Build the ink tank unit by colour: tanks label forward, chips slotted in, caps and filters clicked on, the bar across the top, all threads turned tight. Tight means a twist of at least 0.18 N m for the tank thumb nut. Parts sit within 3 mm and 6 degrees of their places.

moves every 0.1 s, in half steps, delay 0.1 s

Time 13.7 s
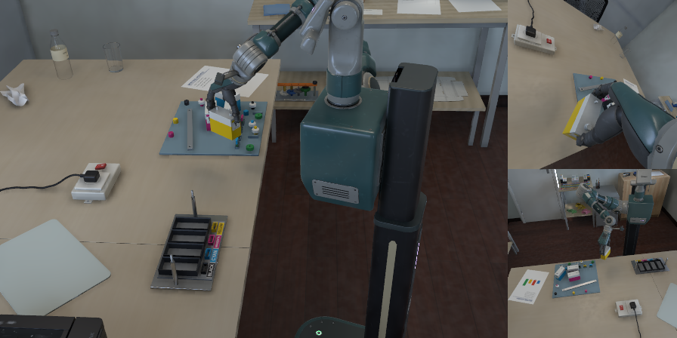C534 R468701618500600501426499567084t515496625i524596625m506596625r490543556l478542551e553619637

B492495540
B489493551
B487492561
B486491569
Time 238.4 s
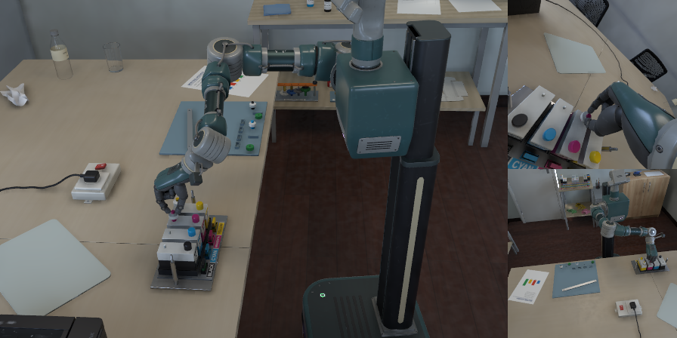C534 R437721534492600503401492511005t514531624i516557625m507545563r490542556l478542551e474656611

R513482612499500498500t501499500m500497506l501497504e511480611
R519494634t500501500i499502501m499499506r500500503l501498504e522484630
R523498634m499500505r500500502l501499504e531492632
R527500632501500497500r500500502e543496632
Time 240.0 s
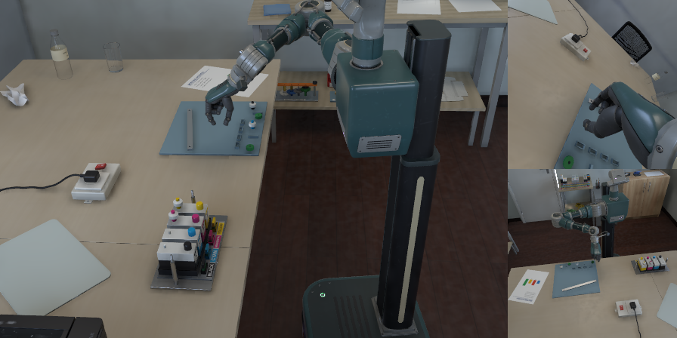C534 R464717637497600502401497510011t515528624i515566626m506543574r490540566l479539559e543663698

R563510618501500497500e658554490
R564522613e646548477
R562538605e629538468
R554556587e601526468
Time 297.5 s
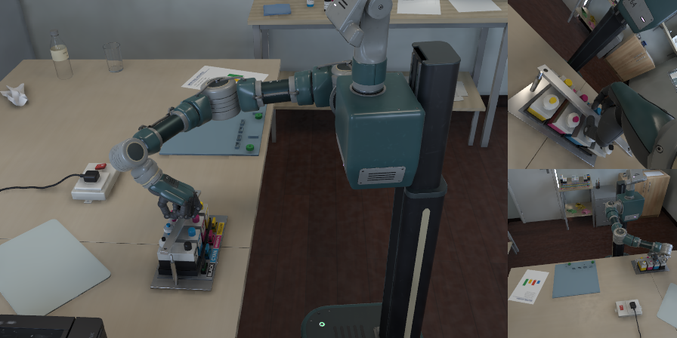C534 R444725526500599488600500499000t517535605i520555606m507545563r490543556l478542551e471674589

Rt502505499i500497500
R503500498t502496503i498504505m500499505r500498505l501498504
Rt502500503i499501504m499499511r500497510l501497508
Rt500501502
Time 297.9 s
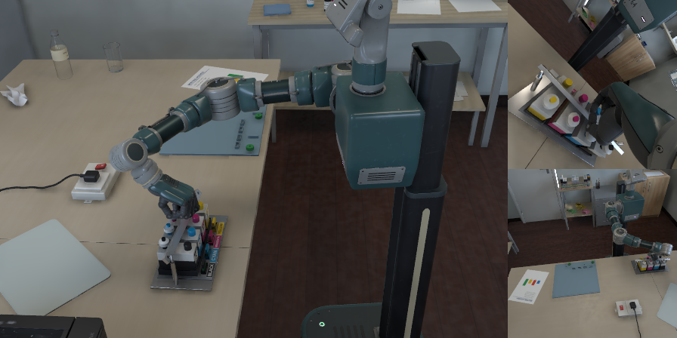C534 R444725526500599488600500500000t518537606i519552607m506544568r490541561l479540555e471674589

Rt500503501m500500506
R502494499t500495500i499510500
R502488499t500489500i498515500m500500501l500500501
R503478498t500487502i498515500
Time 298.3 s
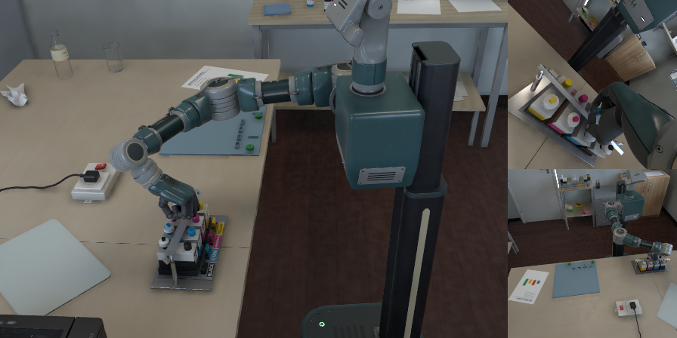C534 R444725526500599488600500500000t518536606i519557608m506544574r490540566l479539559e471674589

R503472498
R502468499t499496500
R502468499e499478498
R502474499e496472498
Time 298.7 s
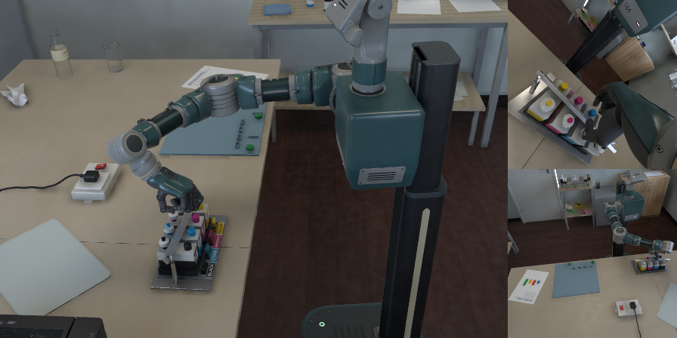C534 R444718526500599488600500500016t517525607i517569608m506544574r490540566l479539560e471671589

R503480498t500500499e498474497
R503488498e497484495
R501492497e500494496
Re501506497
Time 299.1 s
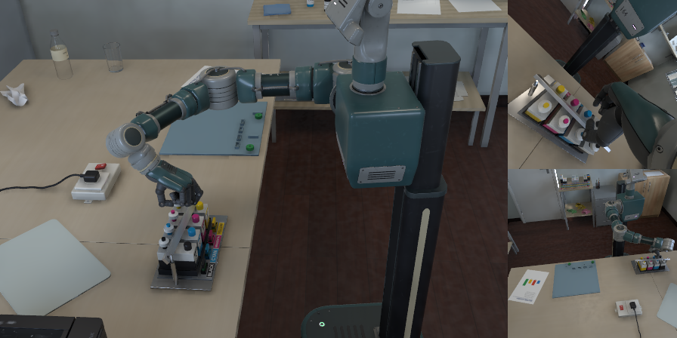C534 R444716526500599488600500500016t517525606i517569608m506544574r490540566l479539560e470667590

hold
hold
R503498498t500500502i500501502m500500501
Rt501494509i499508511m500501512
Rt502481517i501522517m499512533
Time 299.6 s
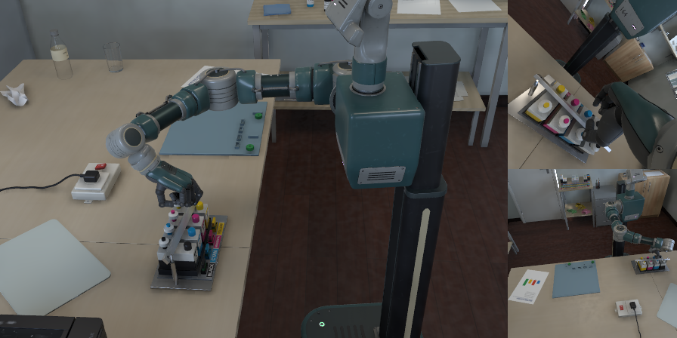C534 R444715526500599488600500500017t517525608i517570610m506543575r490540566l479539560e470667590

Rt501470515i502528513m499542546
Rt498470507i507525504m501555536
Rt497481500m501543516
Ri504506499m501526502
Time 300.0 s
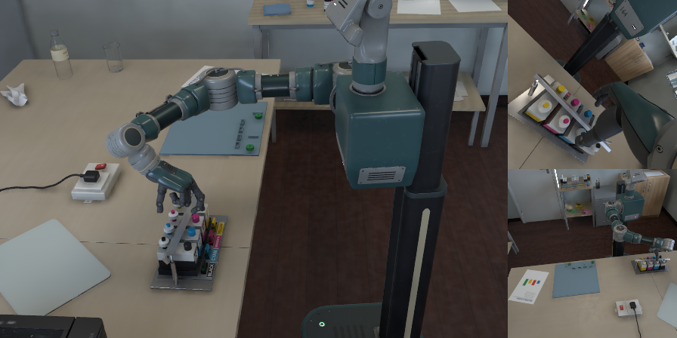C534 R444715526500599488600500500094t516490624i522603625m506595626r490540566l479539560e470667590

hold
hold
R502500499502502499500t499508501i500493501m500494500
R502502499503504501500t499514501i500488501m500488500
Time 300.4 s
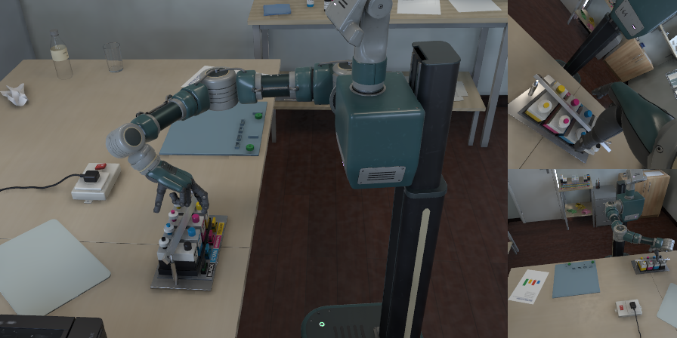C534 R444715526500599488600500500096t516488623i524605624m506605625r490540566l479539560e470667590

R502502499504508500500t500515501i500488501m500488500
R502502499506510499500t500512500i500489500m500488500
R502502499507512500500t500512500i500489500m500488500
R502504499507514500500t500514500i500490500m500488500
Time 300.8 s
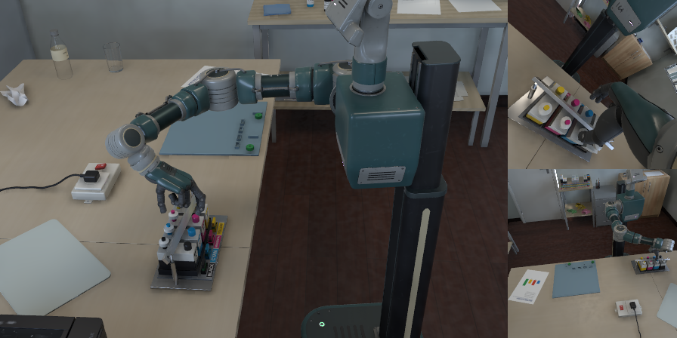C534 R444716526499600493600500493065t515508624i523587626m506587625r490540566l479539560e470667589

R501504502507514500500t500512500i500489500m500488500
R503504501508514498500t500501500i500500499m500499500
R502504499508512498500t500505499i500497499m500497499r500500499l500500499
R502502499506510499500t500502500i500495500m500496500r500500501l501500500
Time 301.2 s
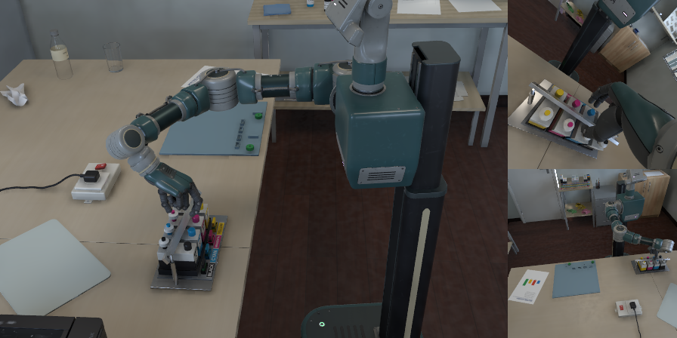C534 R444717527500600498599500484049t515516624i523581625m506579625r490540566l479539560e470667590

Ri500495500r500500501
R502500499t500499500i500499500m501500500
Rt500506499i500498500m500498499r500500499l500500499
Rt500501500m500497500l499500500
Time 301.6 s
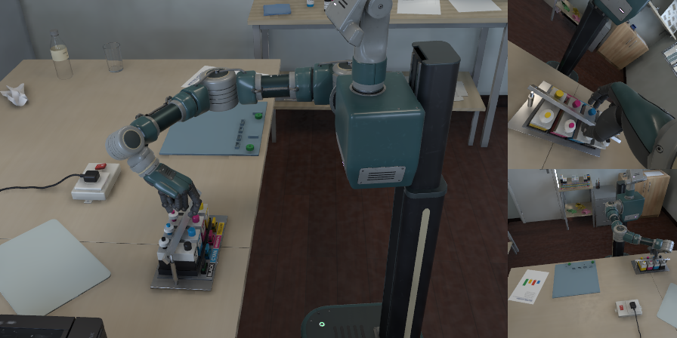C534 R444717527500600499598500480041t515520624i523576625m506575625r490540566l479539560e470668590

Rt500504500i500496500m500496500
Rt500503500i500496500m500496500
Ri500496500m500495500r500500501l501500500
Rt500503500i500496500
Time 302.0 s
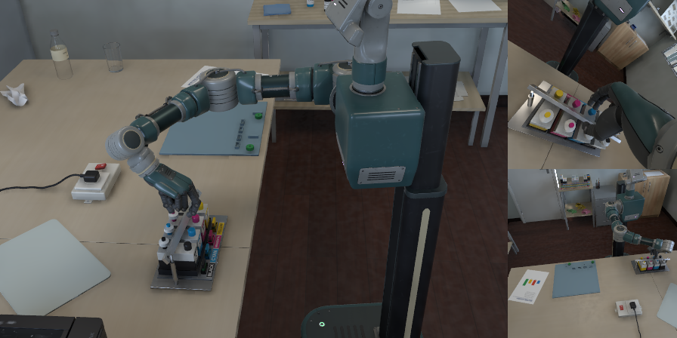C534 R444717527500600499598500480032t515524624i523572625m506571625r490540566l478539560e470668590

Rt500501500i500499500m500499500
Rt500507499i500497499m500498499r500500498l500500499
Rt500499500i500501500m500501500r500500499l500501500
Rt500504500i500498500m500497500l500500499
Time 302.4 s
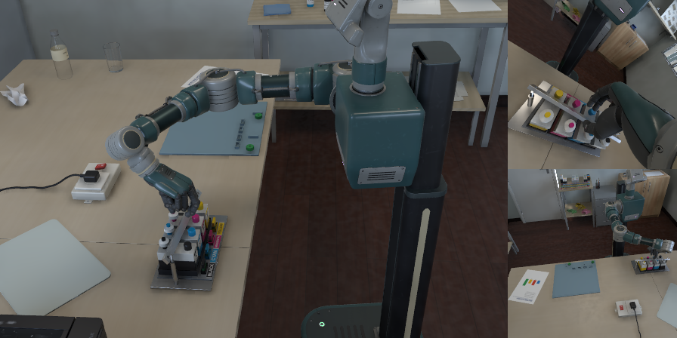C534 R444717527500600499598500480025t515528624i523568625m506567625r490540565l479539559e470668590

Rt500498501i500500501m500500501r500500501l500500501
Rt500502500i500499500m500499500
Rt500498500m500501500
R502504499
R502512499
R503520498e502506499
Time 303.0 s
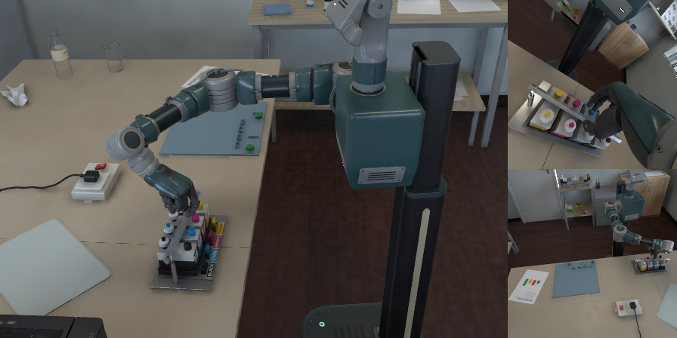C534 R444718527500600499598500480026t515526624i523568625m506567625r490540566l478539560e470668590

R503526498e501506497
R503526498
R502524499
R502518499
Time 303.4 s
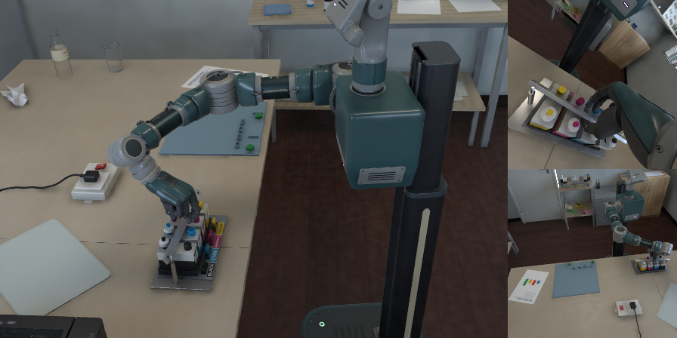C534 R444723527500600499598500480026t515526624i523568625m506567625r490540566l478539560e471669589

R502514499
R503508498
R503504498
hold
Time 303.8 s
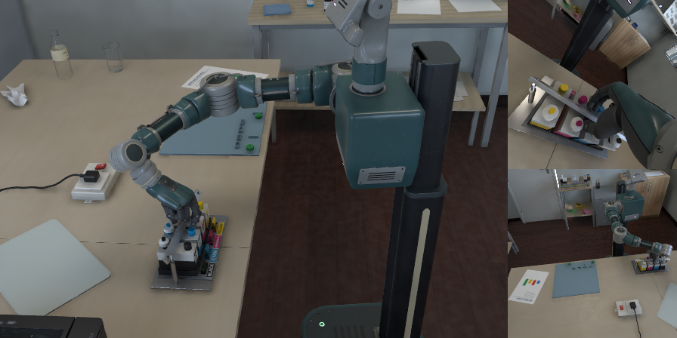C534 R444726527500600500598500480026t515526624i523568625m506567625r490540566l478539560e471671589

R502500499500502500500
hold
hold
Rt500504500i500496500m500495500
hold
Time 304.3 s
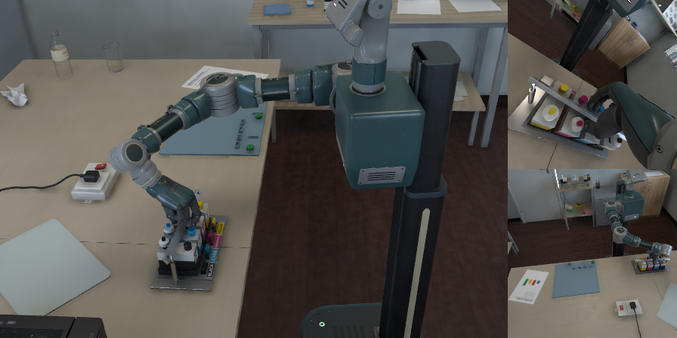C534 R444726527500600499598500480026t515526624i523568625m506567625r490540566l478539560e471671589

Rt500504500m500495500
Rt500503500i500496500m500495500
Rt500503500m500495500
Rt500503500i500496500m500495500
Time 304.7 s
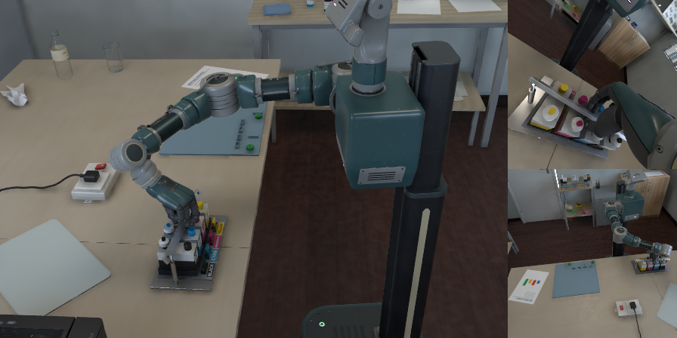C534 R444726527500600499598500480016t515531624i523563625m506561625r490540566l478539560e471671589

Rt500503500i500496500m500501500
Rt500499500i500496500m500501499
Ri500496500
Rt500504499i500499499m500498499
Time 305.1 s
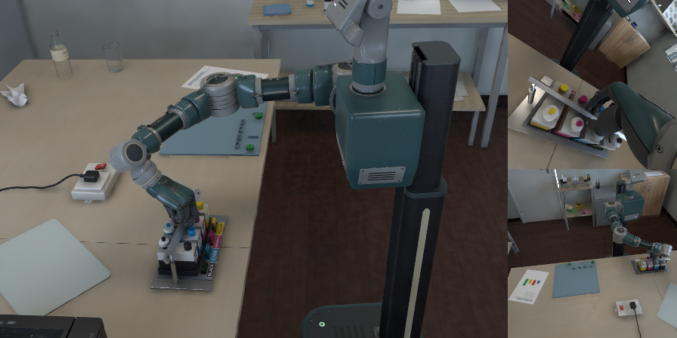C534 R444726527500600499598500480012t515532624i524558625m506560625r490540566l478539560e471671589

Rt500508498i500498499m500496499r500500498l500500498
hold
Rt500506498i499497499m500497499r500500497l501500497
Rt501506498i499495498m500496498r500500497
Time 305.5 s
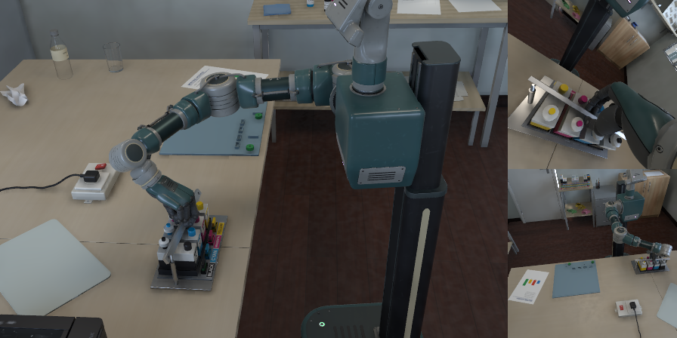C534 R444726527500600499598500480009t515535624i524558625m506558625r490540565l478539558e471671589

Rt501507498m500495498l501501498
Rt501507498i499495498r500501498l500501498
Rt501509498i499495498m499495498r500501498
R501492497t501509497i499495498m499495498r500501498l500500498
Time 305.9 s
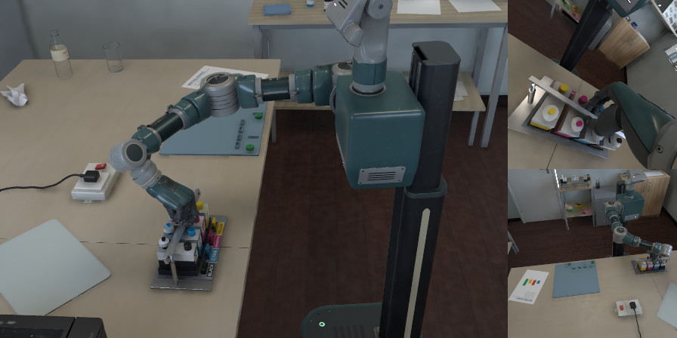C534 R444726527500600499598500480006t515536623i523557624m507557624r490540561l479540555e471671589

R502476496t501510497i499494498m499494498r500501498l500500498
R503458498t501511496i499493498m500494497
R503450501t501512496m500493497r499501498l500501499
R500450507500510500500t501514496i499492498l500501499
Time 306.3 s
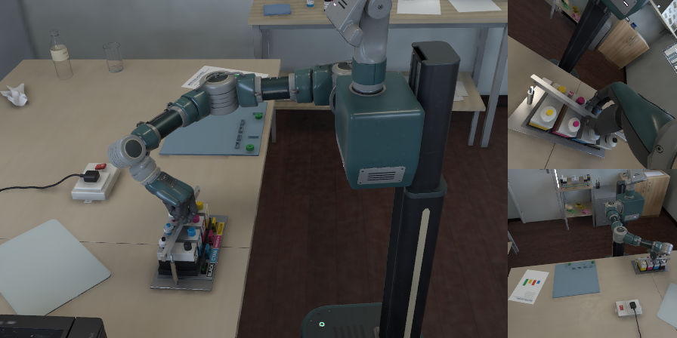C534 R444722527500600499598500480005t515537623i523556624m506556624r490541559l479540554e471670590

R494454517500526500500t501515495i498492497m499492497r500501498l500501499
R490460531500540500500t501517494i498491497m499491496l500500499e507480553
R488472539500550500500e512482569
R487484542500556500500
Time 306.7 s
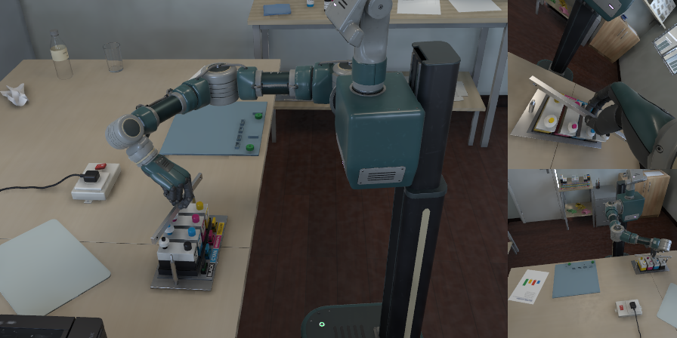C534 R442712531500600499593500464004t515537624i523556625m506556624r490542557l478541552e471665597

R487490542500558500500
R487494542500558500500t502518493i498490496m500490495r499501499l500501499
R487496542500558500500
R485498543500556500500e530496568
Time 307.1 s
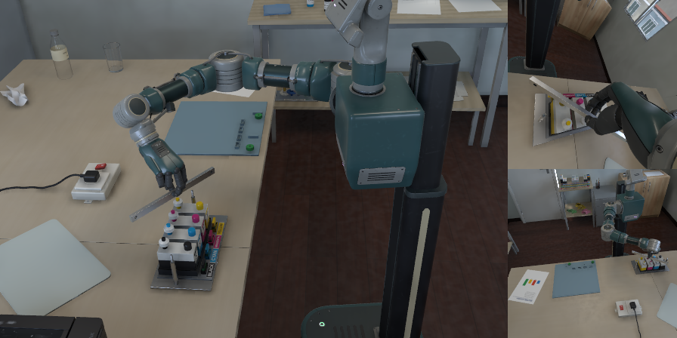C534 R439710540500600500571500429004t515537624i523556625m506556624r490543557l478541552e476665613

R485498543500556500500e532492565
R487498542500558500500e537496564
R487500542500558500500e536498560
R487500542500556500500e538496554
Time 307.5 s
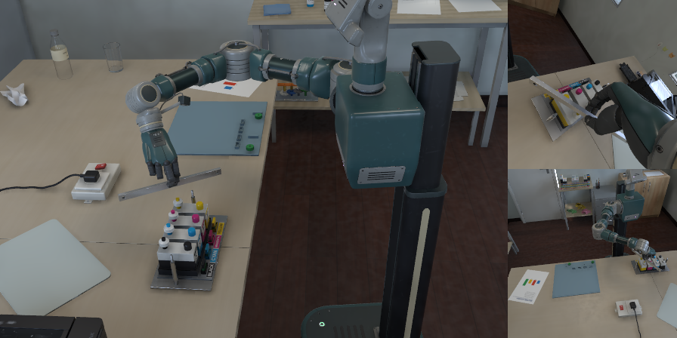C534 R435710551500600500530500405004t515537624i523556625m507556624r489543556l478542551e485663630

R487498542500556500500e538488550
R487498542500558500500
R485496543500558500500
R487500542500556500500
